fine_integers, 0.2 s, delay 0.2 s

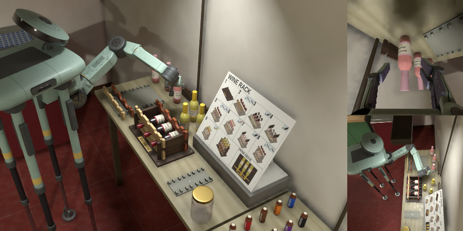R 694 -315 151, 61 36 -71, -51 86 0, 73. Base. Camera -630 -1403 1238, 61 51 -60, 65 -76 1
69437,-31502,15136,-6223,22895,2571,7334,0,0,0

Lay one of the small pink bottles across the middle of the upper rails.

73369,-29267,10520,-6161,22919,2571,6035,3,3,0
